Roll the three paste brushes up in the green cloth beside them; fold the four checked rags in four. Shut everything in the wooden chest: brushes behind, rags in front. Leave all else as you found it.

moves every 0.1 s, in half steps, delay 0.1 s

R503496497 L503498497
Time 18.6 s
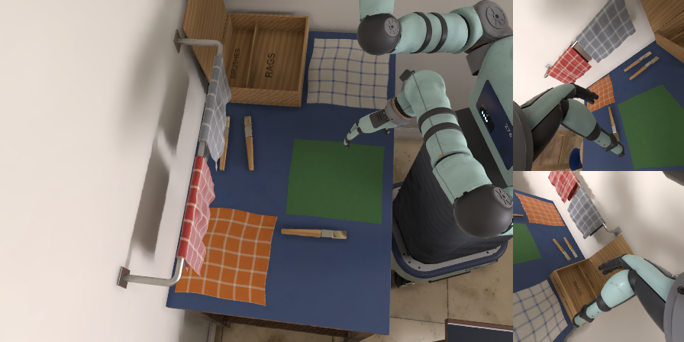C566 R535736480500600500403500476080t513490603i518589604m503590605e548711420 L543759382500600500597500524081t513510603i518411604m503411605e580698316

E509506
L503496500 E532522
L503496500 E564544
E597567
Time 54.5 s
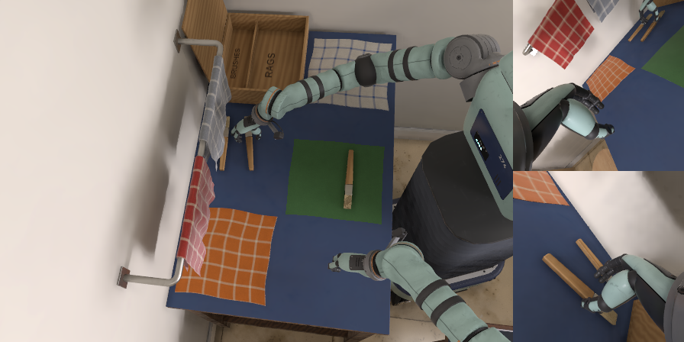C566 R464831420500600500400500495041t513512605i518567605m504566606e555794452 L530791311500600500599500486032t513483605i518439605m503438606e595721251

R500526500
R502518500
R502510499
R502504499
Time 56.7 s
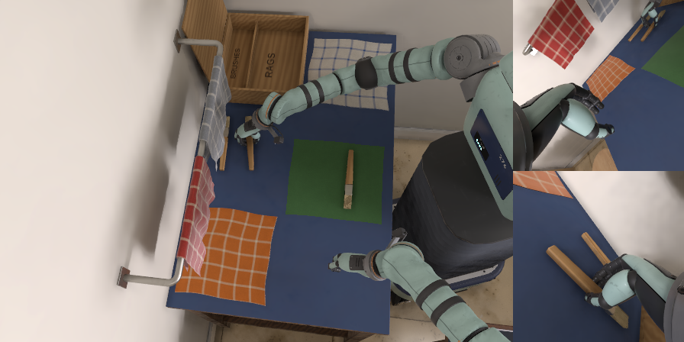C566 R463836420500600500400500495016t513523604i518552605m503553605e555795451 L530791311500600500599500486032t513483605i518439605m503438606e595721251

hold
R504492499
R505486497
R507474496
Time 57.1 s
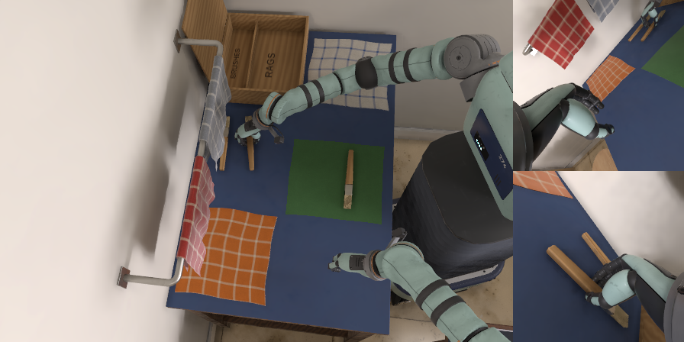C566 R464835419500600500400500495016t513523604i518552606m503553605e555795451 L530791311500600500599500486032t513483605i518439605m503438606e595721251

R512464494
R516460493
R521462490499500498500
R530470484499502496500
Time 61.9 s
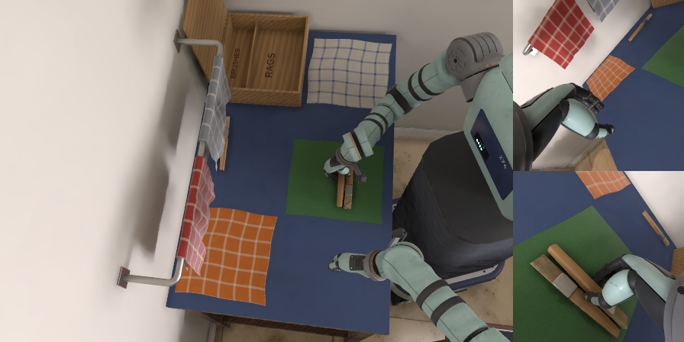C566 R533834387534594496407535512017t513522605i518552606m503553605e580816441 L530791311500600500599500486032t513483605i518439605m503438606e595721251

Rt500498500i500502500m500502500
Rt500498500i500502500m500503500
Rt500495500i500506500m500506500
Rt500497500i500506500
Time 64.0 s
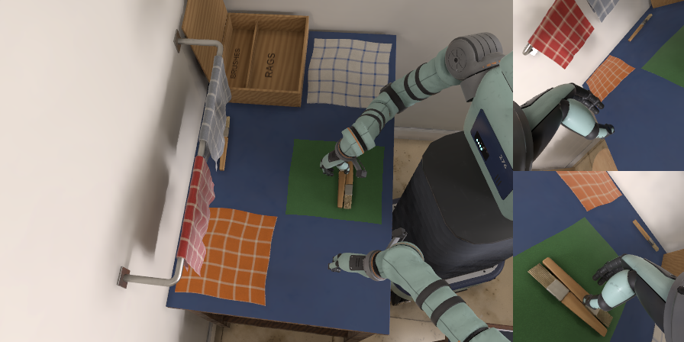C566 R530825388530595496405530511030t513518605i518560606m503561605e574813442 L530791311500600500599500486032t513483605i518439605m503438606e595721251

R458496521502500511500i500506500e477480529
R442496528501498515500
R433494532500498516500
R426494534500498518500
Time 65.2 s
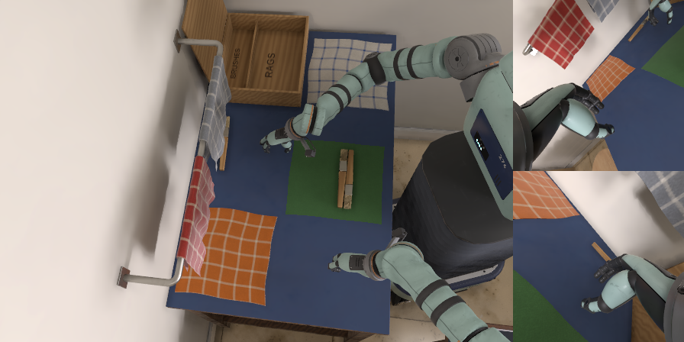C566 R482824409493600501401493508042t513512605i518566606m503567605e561797458 L530791311500600500599500486032t513483605i518439605m503438606e595721251

R426498534502498519500
R429498531500498516500
R432502527499500512500
R435506524500500510500
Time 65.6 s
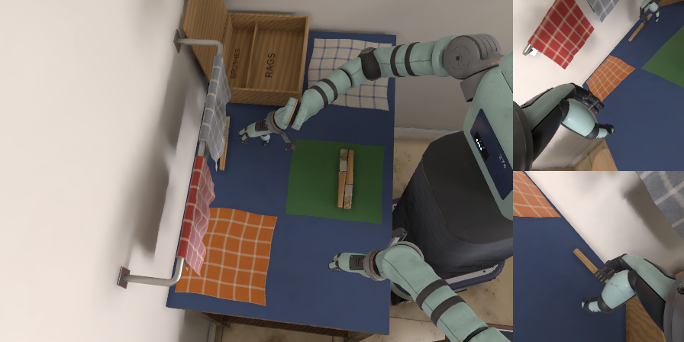C566 R465825415482598501402482507042t513512605i518566606m503567605e556793457 L530791311500600500599500486032t513483605i518439605m503438606e595721251

R438510518
R441512515
R445512514
R450510511
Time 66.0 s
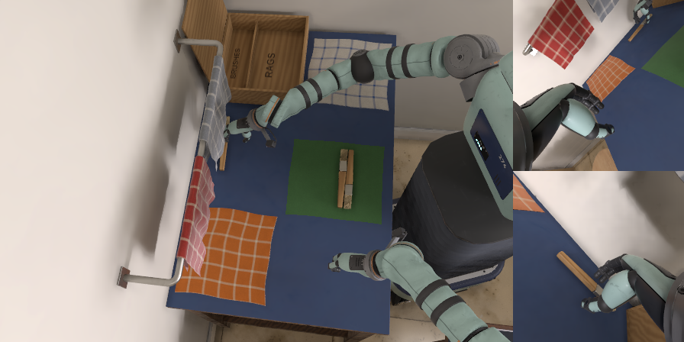C566 R451828419480598501402480506042t513512605i518566606m503567605e550788451 L530791311500600500599500486032t513483605i518439605m503438606e595721251

R463508508
R478504505
R491500502
hold
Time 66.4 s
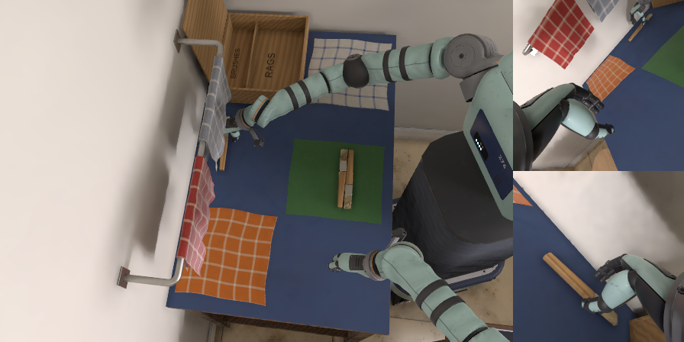C566 R445830421479598501402479506042t513512605i518566606m503567605e546785447 L530791311500600500599500486032t513483605i518439605m503438606e595721251

hold
R504496499
hold
R502498500500500498500
R500502500
R500506500499500494500
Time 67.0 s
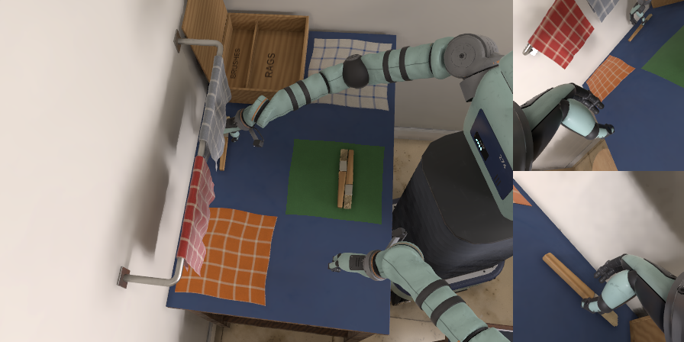C566 R445830421480598501402480506042t513512605i518566606m503567605e545785446 L530791311500600500599500486032t513483605i518439605m503438606e595721251

R498512501498500489500
R495516503499500487500
R496516501499500487500
R498512500500500490500
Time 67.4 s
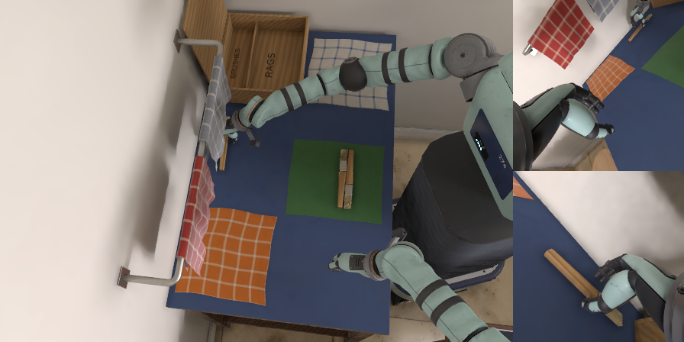C566 R444834421488599500401488506042t513512605i518566606m503567605e542781440 L530791311500600500599500486032t513483605i518439605m503438606e595721251

R500506500500500492500
R502500500
hold
hold
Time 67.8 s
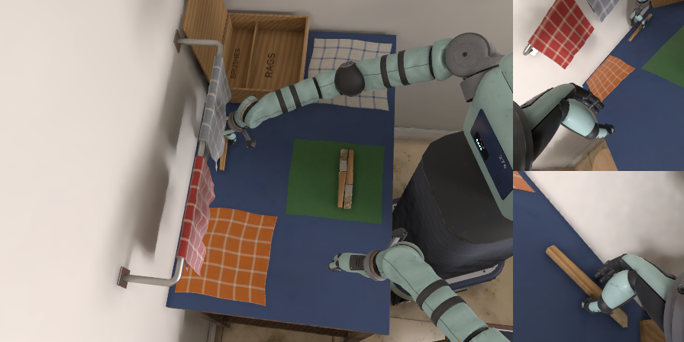C566 R443836421493600500400493506042t513512605i518566606m503567605e540779437 L530791311500600500599500486032t513483605i518439605m503438606e595721251

Rt500506500i500495500m500495500
R504500501
Ri500494500m500495500
Rt500506500i500493500m500495500
Ri500494500m500495500
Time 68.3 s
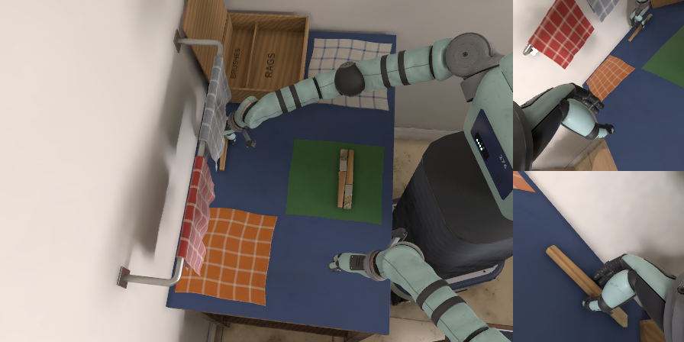C566 R443836421493600500400493506033t513515605i518561606m503561605e540779436 L530791311500600500599500486032t513483605i518439605m503438606e595721251

Rt500505500i500493500m500495500
Rt500506500i500493500m500495500
Rt500506500i500493500m500495500
Rt500507500i500493500m500495500
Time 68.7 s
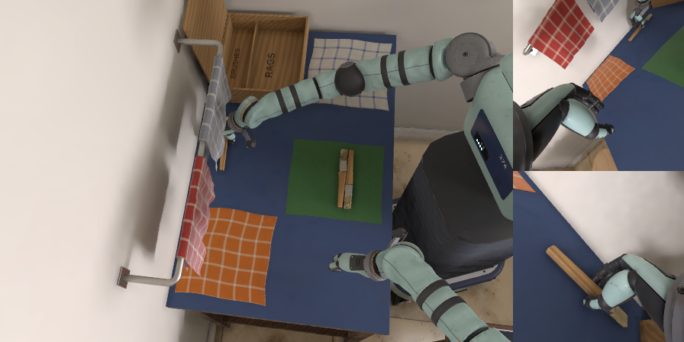C566 R443835421493600500400493506023t513518605i518552606m503555605e540779436 L530791311500600500599500486032t513483605i518439605m503438606e595721251

Rt500507500i500493500m500495500
Rt500503499i500498499m500495500
Rm500494500
Rt500509498i499493498m500499499
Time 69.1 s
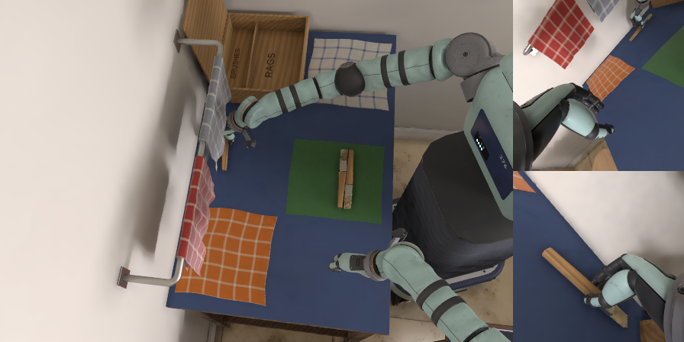C566 R443835421493600500400493506018t512519605i518549606m503550606e540779436 L530791311500600500599500486032t513483605i518439605m503438606e595721251

Rt501513498i499491498m500499499
Rt501518496i499489497m500498498
hold
Ri499489496m500497498
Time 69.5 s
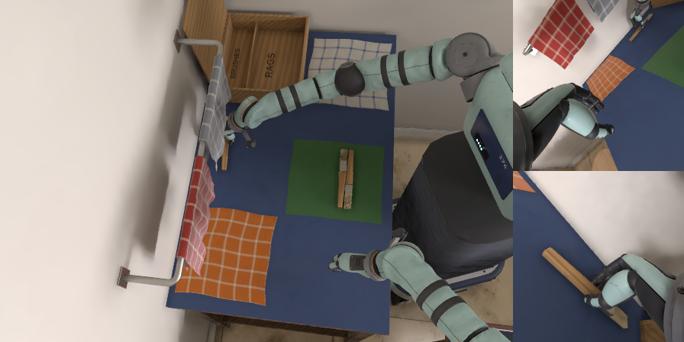C566 R443836421493600500400493506016t512520605i518548606m503550605e540779436 L530791311500600500599500486032t513483605i518439605m503438606e595721251

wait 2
R506496501501500504500
R510490500501500506500
R521480499500500510500
R532472493501500513500e527524551
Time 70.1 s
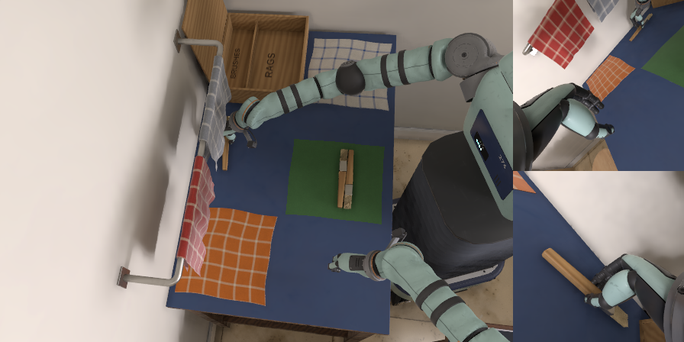C566 R444834421490600501401490506016t512520605i517548606m503550605e543783442 L530791311500600500599500486032t513483605i518439605m503438606e595721251

R546472488502500511500
R556474482
R563478478
R568480475
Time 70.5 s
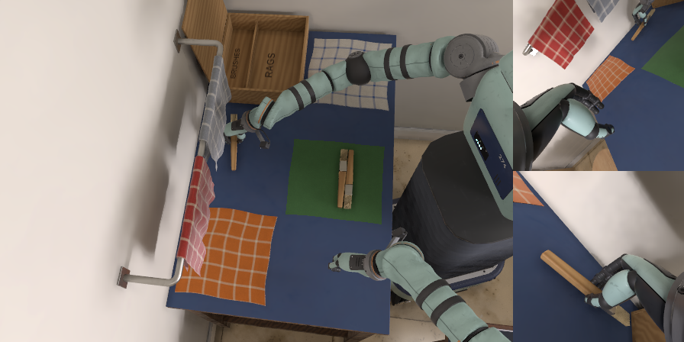C566 R454829418484599502402484506016t511520605i517548606m503550605e551789453 L530791311500600500599500486032t513483605i518439605m503438606e595721251

R568480473499500498500
R569480475
R569482475499500496500
R570484473499502496500
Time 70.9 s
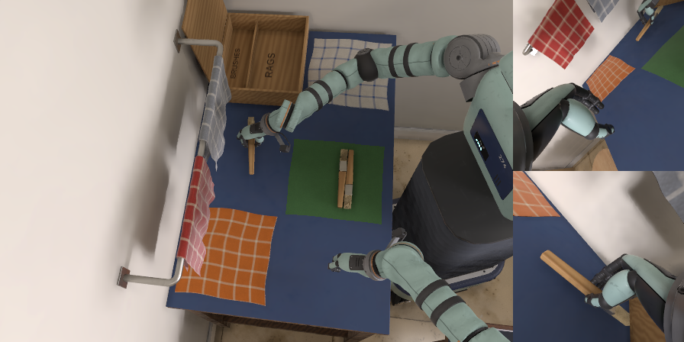C566 R469826412484599501401484506016t511520605i517548606m503550605e558794458 L530791311500600500599500486032t513483605i518439605m503438606e595721251

R570488473501502496500t503516497e521518505
R570492473501502496500
R570496473
R572498474499502496500
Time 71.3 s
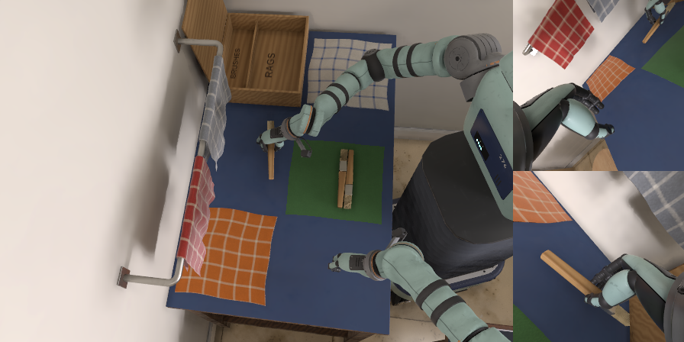C566 R484824406486599501401486508016t512520605i517548606m503550605e564799459 L530791311500600500599500486032t513483605i518439605m503438606e595721251

R572496474
R572496472501502496500
R570498471501502496500
R570498473e526526484
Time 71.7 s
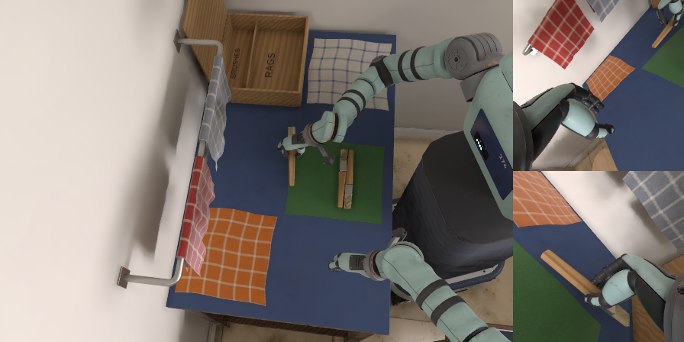C566 R500824400488599501401488509016t512520605i517548606m503550605e571806456 L530791311500600500599500486032t513483605i518439605m503438606e595721251

R572496474499502498500e529526482
R572498474499502496500e533528473
R570498473501502496500e534530467
R570496473501502496500e537530465
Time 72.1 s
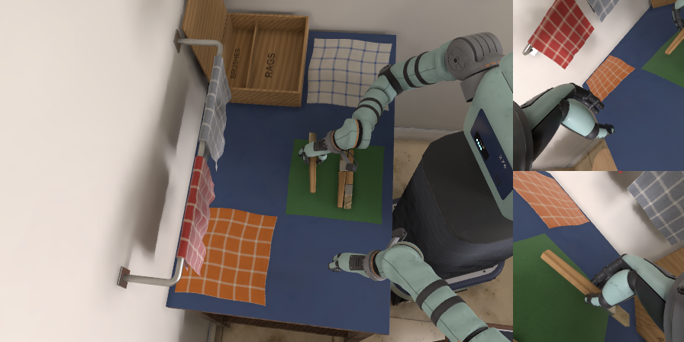C566 R515824395490600501401490510016t512520605i517548606m503550605e578812451 L530791311500600500599500486032t513483605i518439605m503438606e595721251

R570496473e542530462
R570498473500502498500e544528463
R563502476500504498500e538522468
R552506481
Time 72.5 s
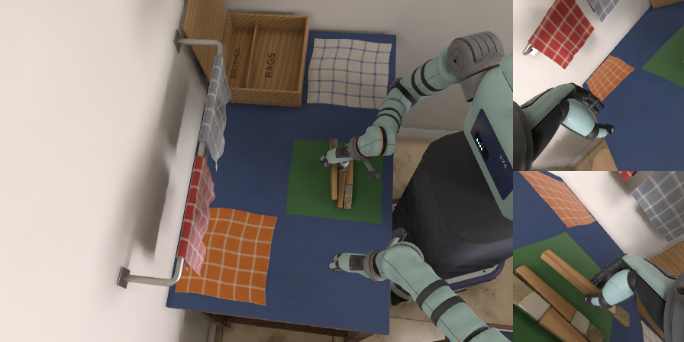C566 R530824389492600501401492512016t512520605i517548606m503550605e588818444 L530791311500600500599500486032t513483605i518439605m503438606e595721251

R535512490500500498500
R520518494499500498500
R509522498
R502522500500500498500
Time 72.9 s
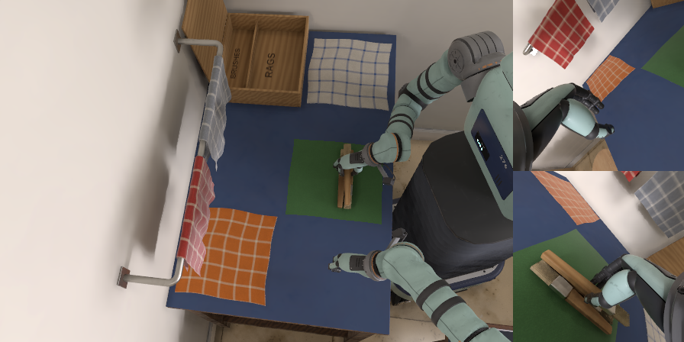C566 R537828386493600501401493513016t512520605i517548606m503550605e591819445 L530791311500600500599500486032t513483605i518439605m503438606e595721251

R502516500
R502508500
hold
hold
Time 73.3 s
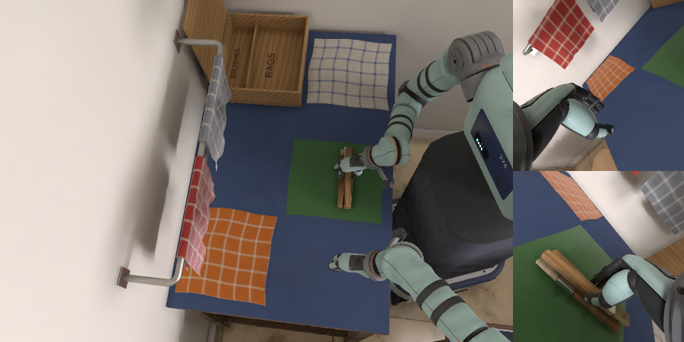C566 R537831386493600501401493513016t512520605i517548606m503550605e591818446 L530791311500600500599500486032t513483605i518439605m503438606e595721251

R502498500
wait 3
R500498502
R500498502500504500500
R498496501500506500500
R498496500500508502500
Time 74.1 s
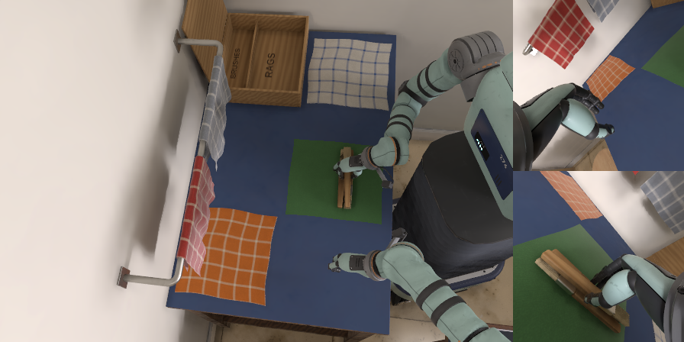C566 R536832386494600501401494515016t512520605i517548606m503550605e592819445 L530791311500600500599500486032t513483605i518439605m503438606e595721251

R498498500500508502500
R500500500500506500500
R500498502500504500500
R500498502500504500500
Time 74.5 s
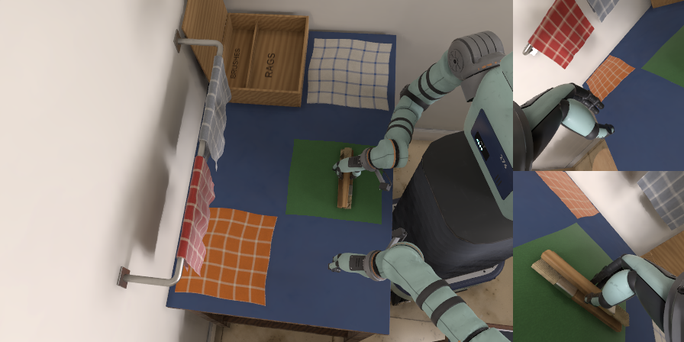C566 R536832386493600501402493520016t512520605i517548606m503550605e593819443 L530791311500600500599500486032t513483605i518439605m503438606e595721251

hold
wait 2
Rt501508498i500494498m500498499
Rt500499500i500499500m500499500
Ri500501500m500501500
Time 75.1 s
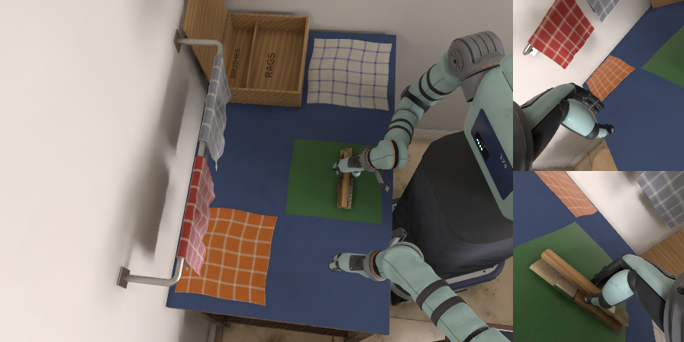C566 R536832386493600501402493521017t512519605i518548607m503550605e593820442 L530791311500600500599500486032t513483605i518439605m503438606e595721251

Rt500499500i500502500m500502500
Rt500499500i500502500m500503500
Rt500498500i500503500m500503500
Rt501494499i499511499m500508500
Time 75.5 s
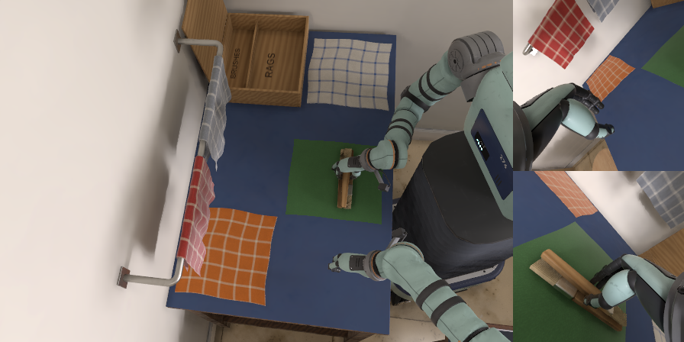C566 R536832386493600502402493521021t511518605i518551607m503553605e593820442 L530791311500600500599500486032t513483605i518439605m503438606e595721251

Rt501493499i500514499m500510500
Rt501497499i500511499
Rt500501500
hold
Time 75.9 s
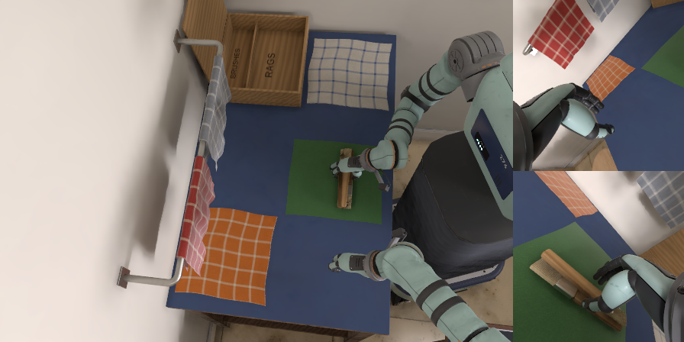C566 R536832386493600501402493521036t512514605i517564606m503563605e593820442 L530791311500600500599500486032t513483605i518439605m503438606e595721251

Rt500502500
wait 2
R501492502
R501484502e493500496
R502474500
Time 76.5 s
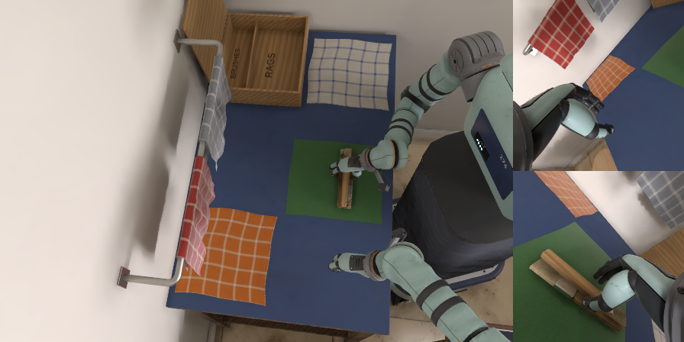C566 R536831387493600501402493521036t512515605i518564606m503563605e593820442 L530791311500600500599500486032t513483605i518439605m503438606e595721251

R500466502
R501462513500498500500
R503462523500498498500
R501466539500496498500
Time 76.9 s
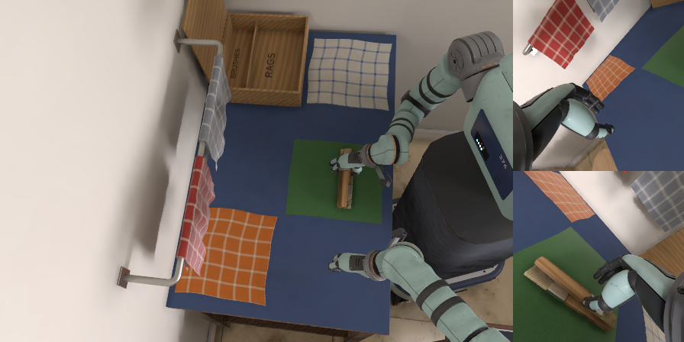C566 R536824388494600501402494520036t512515605i518564606m503563605e594821438 L530791311500600500599500486032t513483605i518439605m503438606e595721251

R502472554499494496500e506496526
R503474564499494496500e508494535
R503476566501494496500e511496533
R502478562501494496500e523502505
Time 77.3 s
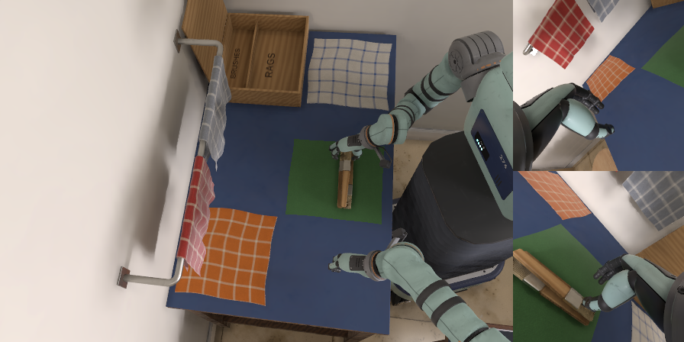C566 R536818400497600500401497516036t512515605i518564606m503563605e596820445 L530791311500600500599500486032t513483605i518439605m503438606e595721251

R500482543e542514450
R502492519500500498500e534514442
Re512504474
hold
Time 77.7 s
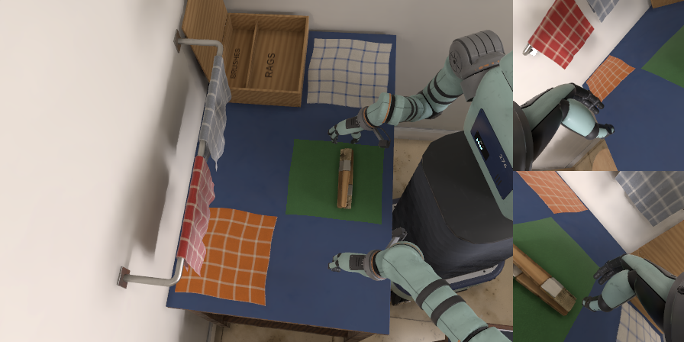C566 R536816408499600500401499513036t512515605i518564606m503563605e603822437 L530791311500600500599500486032t513483605i518439605m503438606e595721251

hold
B500500499
B499500491
B498500476
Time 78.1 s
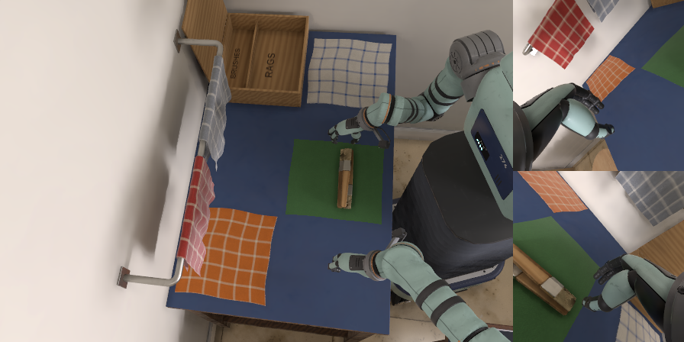C566 R536816408499600500401499514036t512515605i518564606m503563605e604822438 L530791311500600500599500485032t513483605i518439605m503438606e593721252

B497501459
B495501446
B494501438
B494501435
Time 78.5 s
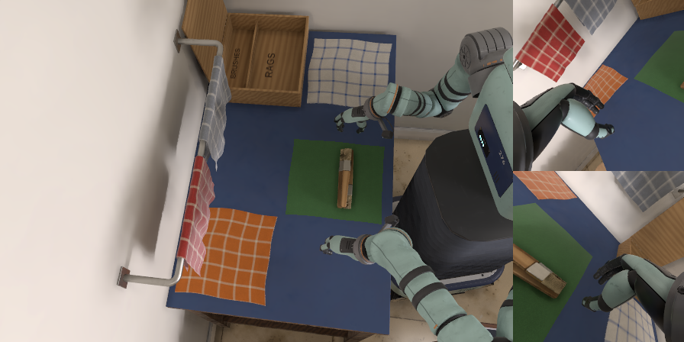C566 R545816424499600500405499530036t512515605i518564606m503563605e616822442 L523791329500600500595500470032t513483605i518439605m503438606e577721260

B495501437
B495500444
B496500456
B498500471
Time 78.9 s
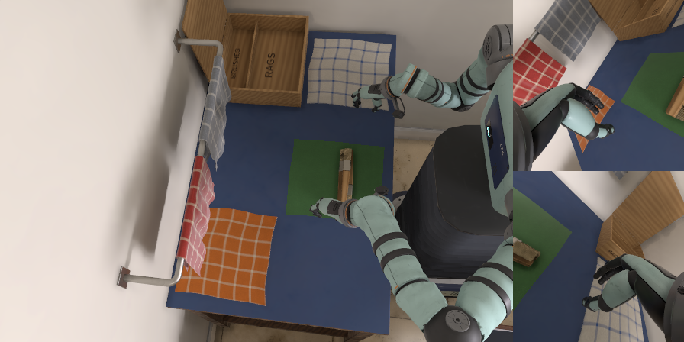C566 R556816438499600500410499545036t512515605i518564606m503563605e631822445 L520791348500600500589500455032t513483605i518439605m503438606e561721272

B499500488
hold
hold
hold
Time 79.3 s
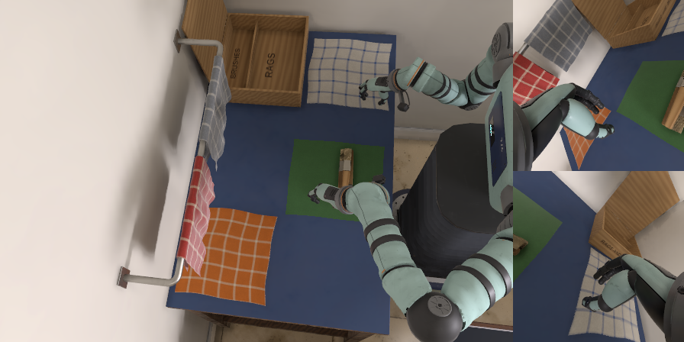C566 R559816441499600500412499548036t512515605i518564606m503563605e632822445 L519791353500600500588500452032t513483605i518439605m503438606e559721274

hold
hold
hold
L506498501501496496500
L511502505507492489500
